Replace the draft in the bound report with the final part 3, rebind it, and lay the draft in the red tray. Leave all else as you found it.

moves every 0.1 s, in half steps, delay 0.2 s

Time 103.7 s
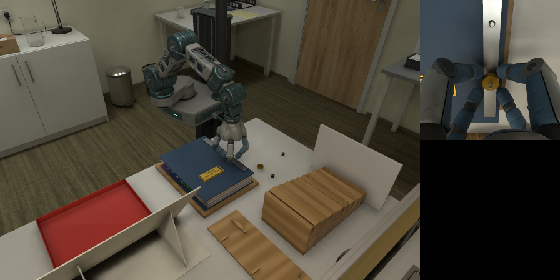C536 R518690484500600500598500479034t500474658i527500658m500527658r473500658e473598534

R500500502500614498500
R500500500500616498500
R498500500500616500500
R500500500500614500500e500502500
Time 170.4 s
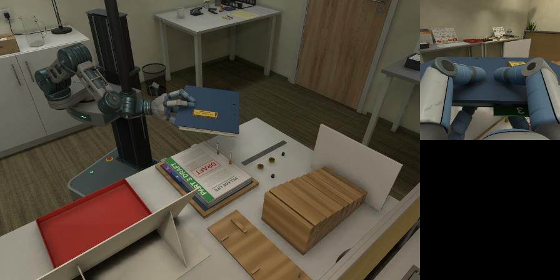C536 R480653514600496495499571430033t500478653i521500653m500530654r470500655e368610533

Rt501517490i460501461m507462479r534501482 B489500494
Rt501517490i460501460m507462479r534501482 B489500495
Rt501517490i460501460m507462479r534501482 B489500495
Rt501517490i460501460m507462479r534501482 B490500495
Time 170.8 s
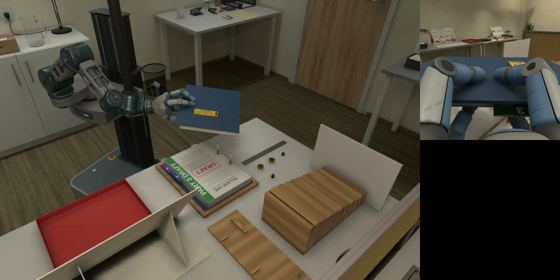C536 R481653516600496493498571430033t500478653i521500653m500530654r470500655e369610537

Rt501517490i460501460m507462479r534501482 B489500494
Rt501517490i460501460m507462479r534501482 B489500494
Rt501517490i460501460m507462479r534501482 B489500494
Rt501517490i460501460m507462479r534501482 B489500495
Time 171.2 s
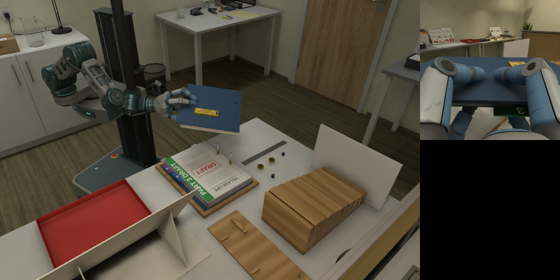C536 R482653517600496491497571430033t500478653i521500653m500530654r470500655e371610540

Rt501517490i460501460m507462479r534501482 B489500495
Rt501517490i460501460m507462479r534501482 B489500494
Rt501517490i460501460m507462479r534501482 B489500494
Rt501517490i460501460m507462479r534502482 B490500494
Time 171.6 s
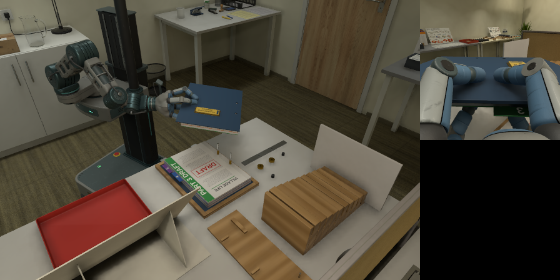C536 R483653519599496490496571430033t500478653i521500653m500530654r470500655e372610544

Rt501517490i460501460m507462479r534502482 B490500495
Rt501517490i460501460m507462479r534502482 B490500495
Rt501517490i460501460m507462479r534502482 B490500495
Rt501517490i460501460m507462479r534502482 B490500495
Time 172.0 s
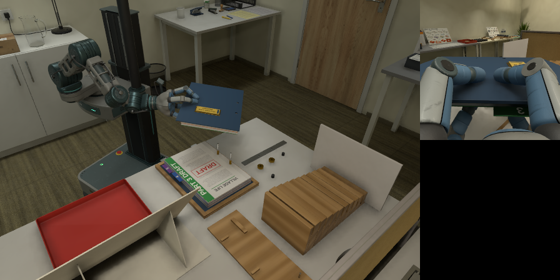C536 R484653521599496488495571430033t500478653i521500653m500530654r470500655e373610548

Rt501517490i460501460m507462479r534502482 B491500496
Rt501517490i460501460m507462479r534502482 B491500496
Rt501517490i460501460m507462479r534502482 B492500496
Rt501517490i460501460m507462479r534502482 B492500496
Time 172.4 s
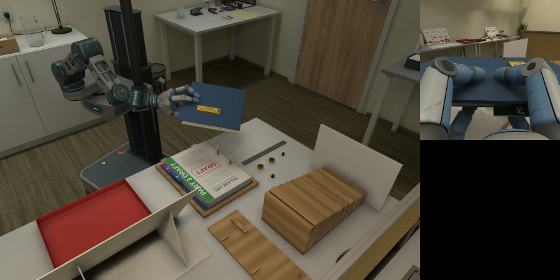C536 R485653522599496487494571430033t500478653i521500653m500530654r470500655e374610551

Rt501517490i460501460m507462479r534502482 B492500496
Rt501517490i460501460m507462479r534502482 B493500496
Rt501517490i460501460m507462479r534502482 B494500497
Rt501517490i460501460m507462479r534502482 B494500497
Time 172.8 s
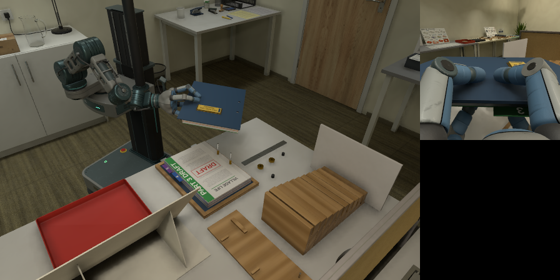C536 R486653524599496485493571430033t500478653i521500653m500530654r470500655e376610553

Rt501517490i460501460m507462479r534502482 B494500497
Rt501517490i460501460m507462479r534502482 B495500497
Rt501517490i460501460m507462479r534502482 B496500498
Rt501517490i460501460m507462479r534502482 B497500498
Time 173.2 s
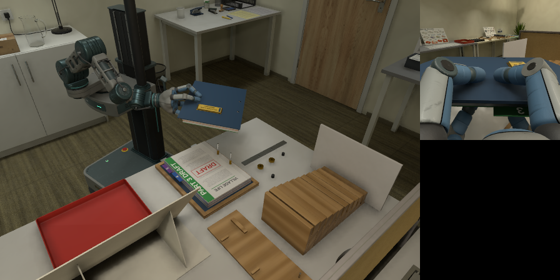C536 R486653525599496485492571430033t500478653i521500653m500530654r470500655e376610555

Rt501517490i460501460m507462479r534502482 B497500499
Rt501517490i460501460m507462479r534502482 B497500499
Rt501517490i460501460m507463479r534502482
Rt501517490i460501460m507463479r534502482
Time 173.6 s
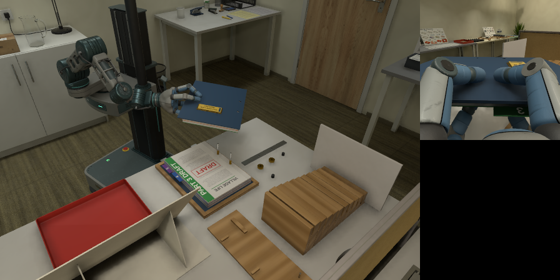C536 R486653525599496484492571430033t500478653i521500653m500530654r470500655e377610557

Rt501517490i460501460m507463479r534502482 B499500500
Rt501517490i460501460m507463479r534502482 B492500496
Rt501517490i460501460m507463479r534502482 B479501490
Rt501517490i460501460m507463479r534502482 B467501483
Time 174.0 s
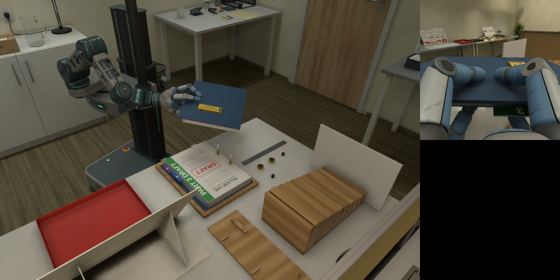C536 R486653525599495484492571430033t500478653i521500653m500530654r470500655e377610557

Rt501517490i460501460m507463479r534502482 B463501482
Rt501517490i460501460m507463479r534502482 B471501486
Rt501517490i460501460m507463479r534502482 B486500493
Rt501517490i460501460m507463479r534502482
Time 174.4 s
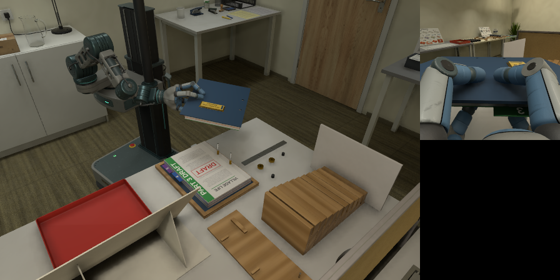C536 R490653531598496479488571430033t500478653i521500653m500530654r470500655e381610566

Rt501517490i460501460m507463479r534502482 B500500501
Rt501517490i460501460m507463479r534502482 B499500500
Rt501517490i460501460m507463479r534502482 B498500499
Rt501517490i460501460m507463479r534502482 B497500498
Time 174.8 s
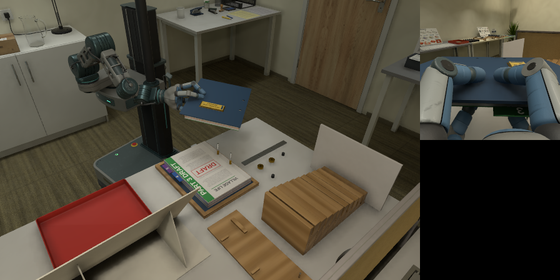C536 R490653531598496478488571431033t500478653i521500653m500530654r470500655e383610568

Rt501517490i460501460m507463479r534502482 B496500497
Rt501517490i460501460m507463479r534502482 B496500497
Rt501517490i460501460m507463479r533502482 B496500497
Rt501517490i460501460m507463479r533502482 B495500497
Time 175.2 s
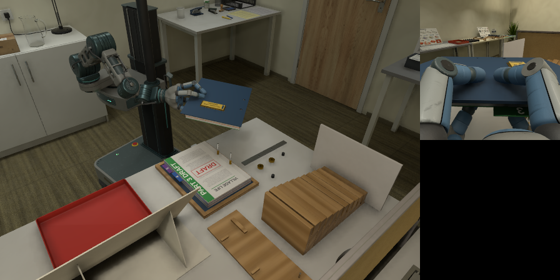C536 R491653531597496478488571431033t500478653i521500653m500530654r470500655e383610569

Rt501517490i460501460m507463479r533502482 B494500497
Rt501517490i460501460m507463479r533502482 B494500497
Rt501517490i460501460m507463479r533502482 B493500497
Rt501516490i460501460m507463479r533502482 B493500496
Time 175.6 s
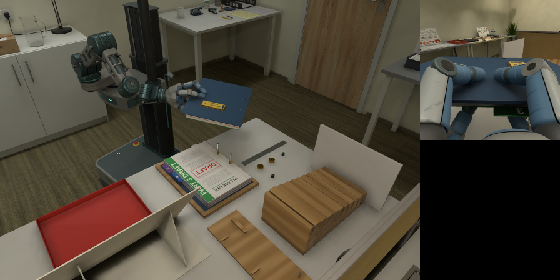C536 R491653532597496477487571431033t500478653i521500653m500530654r470500655e384610571

Rt501516490i460501460m507463479r533502482 B492500496
Rt501516490i460501460m507463479r533502482 B492500496
Rt501517490i460501460m507463479r533502482 B491500495
Rt501517490i460501460m507463479r533502482 B491500495
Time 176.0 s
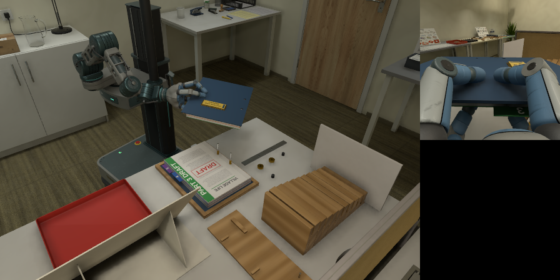C536 R492653533597496476486571431033t500478653i521500653m500530654r470500655e385610573

Rt501516490i460501460m508463479r533502482 B491500495
Rt501516490i460501460m508463479r533502482 B490500496
Rt501516491i460501461m508463480r533502483 B490500495
Rt501516491i460501461m508463480r533502483 B490500495
